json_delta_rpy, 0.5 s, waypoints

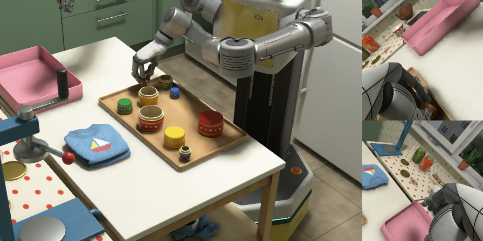R 493 -443 315, 0 0 -100, 100 0 0, 104, tips 9 -10 133, 25 112 135, 7 113 135, -11 113 131. L 405 -244 50, -1 1 -100, -87 50 1, 6, tips 17 -42 132, 26 -66 134, 6 -63 133, -11 -43 68. Camera 1885 823 1127, -70 -43 -57, -54 84 3

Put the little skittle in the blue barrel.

{"right": {"position": {"x": 0.1, "y": 0.0, "z": 0.0}, "rotation": {"roll": -0.1, "pitch": -0.1, "yaw": 0.0}}, "left": {"position": {"x": 0.3, "y": 0.0, "z": 15.9}, "grip": 0.00, "thumb": {"thumb_x": 1.0, "thumb_y": -17.2, "thumb_z": -7.0}, "index": {"index_x": -2.6, "index_y": 13.0, "index_z": -4.0}, "middle": {"middle_x": 0.3, "middle_y": 8.1, "middle_z": -3.2}, "ring": {"ring_x": 0.0, "ring_y": -1.3, "ring_z": -6.0}}}
